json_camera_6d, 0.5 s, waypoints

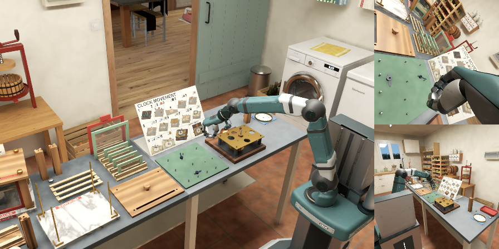R 117 56 1813, 2 76 65, -94 -20 26, 18, tips 15 29 124, 21 62 125, 4 63 125. Base. Camera 1186, 3 -85 -53
{"arm": {"position": [0.117, 0.056, 1.813], "rotation": [-0.329, 0.615, -0.716, -0.944, -0.200, 0.262], "gripper": 0.018, "thumb": [0.015, 0.029, 0.124], "index": [0.021, 0.062, 0.125], "middle": [0.004, 0.063, 0.125]}, "base": [0.000, 0.000, 0.000]}

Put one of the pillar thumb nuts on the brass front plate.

{"arm": {"position": [0.167, 0.036, 1.928], "rotation": [-0.499, 0.572, -0.651, -0.865, -0.290, 0.409], "gripper": 0.003, "thumb": [0.015, 0.038, 0.122], "index": [0.021, 0.058, 0.124], "middle": [0.004, 0.058, 0.123]}, "base": [0.000, 0.000, 0.000]}
